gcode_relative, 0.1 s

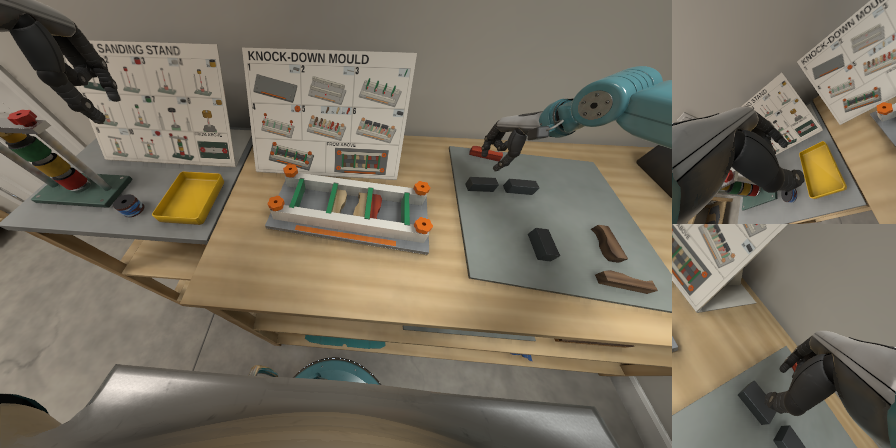R 639 -348 924, -1 0 -100, 97 22 -1, 23, tips 15 21 124, 15 74 126, 6 43 74. L 466 363 1125, 1 0 -100, -97 -25 -1, 26, tips 15 -18 124, 15 -76 125, 6 -43 74. Base. Camera 164 5 1290, 57 4 -82, 7 -100 0

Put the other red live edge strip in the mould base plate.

T1 G91 G1 X6.6 Y-14.3 Z-0.1 A0.1 B0.0 C-7.4 S22.7
T2 G91 G1 X0.0 Y0.0 Z0.0 A0.0 B0.0 C0.0 S26.0
